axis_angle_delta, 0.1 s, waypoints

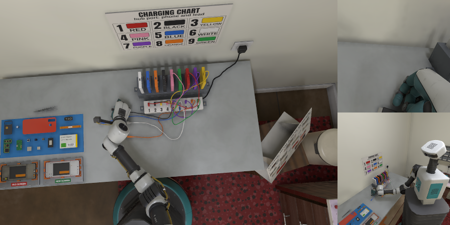R 569 -340 827, 39 20 -90, 45 -89 0, 4, tips 17 32 105, 19 58 106, 6 44 72, -10 40 64, -21 39 58. Base. Camera 206 -383 2091, 13 -11 -99, -69 -72 -1

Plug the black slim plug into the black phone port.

position: -0.3 0.5 0.4; rotation: -0.13 -0.99 0.01 0.5; gripper: 0.7; thumb: 0.0 -0.1 0.1; index: -0.1 0.5 0.1; middle: 0.0 0.0 0.2; ring: 0.0 0.0 0.2; little: 0.0 0.0 0.2
base: 0.0 0.0 0.0
